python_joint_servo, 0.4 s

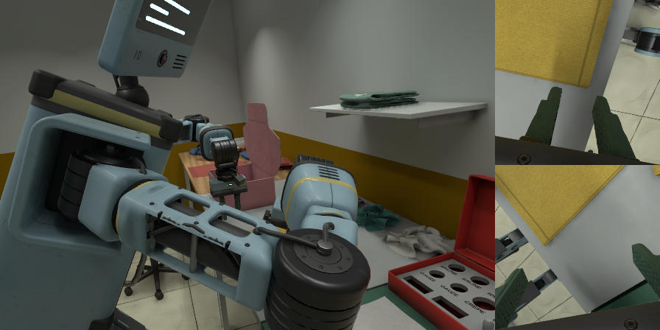R joints 93 49 -71 120 93 -82 9, 400 -141 100, -16 35 -92, 82 -47 -32, 110. L joints 116 48 -101 136 81 -82 -2, 345 178 79, 0 0 -100, -100 1 0, 34. Torso joints 395. Base. Camera 156 -747 466, 26 94 -24, 95 -29 -10
right.servo_j([1.628, 0.857, -1.236, 2.091, 1.625, -1.435, 0.155])
right.gripper.move(0.110)
left.servo_j([2.032, 0.843, -1.771, 2.376, 1.408, -1.432, -0.031])
left.gripper.move(0.034)
torso.move(0.395)
base.move(0.000, 0.000, 0.000)

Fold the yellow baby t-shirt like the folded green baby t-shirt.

right.servo_j([1.825, 0.662, -1.492, 2.151, 1.535, -1.425, 0.178])
left.servo_j([2.032, 0.843, -1.771, 2.376, 1.407, -1.431, -0.030])
